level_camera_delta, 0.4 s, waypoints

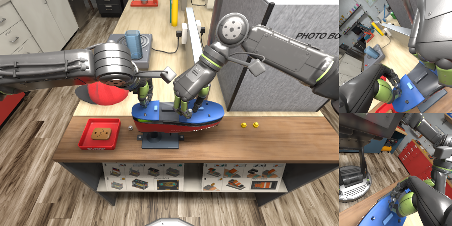R 58 366 312, 1 100 1, -86 1 -50, 14, tips 15 30 125, 24 57 125, 7 59 125, -10 41 62, -22 40 56. L -76 380 367, 0 100 -2, -14 -2 -99, 13, tips 15 -32 124, 23 -61 125, 6 -60 125, -10 -41 61, -22 -39 56. Base. Head 0 50. Camera 1387, 0 77 64, 100 0 0

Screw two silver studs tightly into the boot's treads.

R500513500500500500486t500504499i500499500m500498499r500500501l500500500 L499500500500500500487t499496499i500502500m500502499r500500501l500500500 B500500500
